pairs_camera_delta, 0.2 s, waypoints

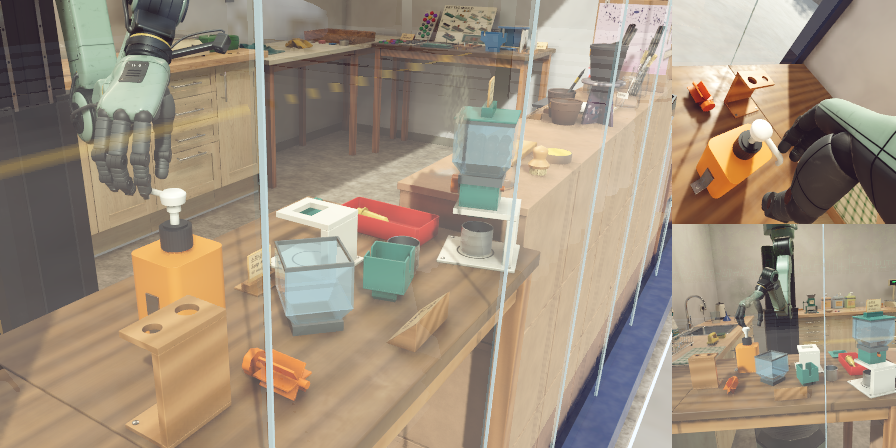R -262 -69 925, -1 93 36, -16 36 -92, 56, tips 19 19 148, 28 94 150, 5 94 150, -16 94 146. Camera 490, 1 -93 -37

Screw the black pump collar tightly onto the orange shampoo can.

position x=+1 y=-18 z=-13 rotation rx=+0.3 ry=+0.0 rz=+0.0 thumb thumb_x=+0 thumb_y=+0 thumb_z=+0 index index_x=+0 index_y=+0 index_z=+0 middle middle_x=+0 middle_y=+0 middle_z=+0 ring ring_x=+0 ring_y=+0 ring_z=+0
